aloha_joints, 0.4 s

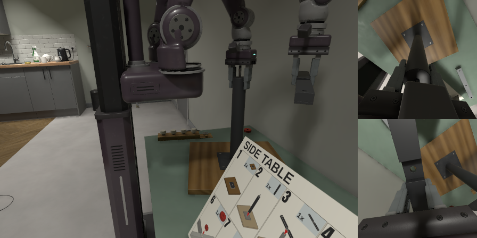R joints 9 13 23 106 0 39 -61, 406 -247 368, -2 1 -100, -78 62 2, 34. L joints -46 16 24 108 0 31 83, 301 -62 333, 0 0 -100, 59 -80 0, 47. Torso joints 716. Base. Camera -65 -804 478, 17 93 -32, 98 -19 -4
[-0.807, 0.283, 0.422, 1.888, 0.002, 0.546, 1.442, 0.50, 0.166, 0.225, 0.396, 1.849, 0.002, 0.687, -1.068, 0.36, 0.716, 0.000, 0.000, 0.000]

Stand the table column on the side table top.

[-0.809, 0.259, 0.436, 1.906, 0.004, 0.523, 0.467, 0.40, 0.162, 0.221, 0.395, 1.852, -0.004, 0.690, -1.060, 0.26, 0.716, 0.000, 0.000, 0.000]
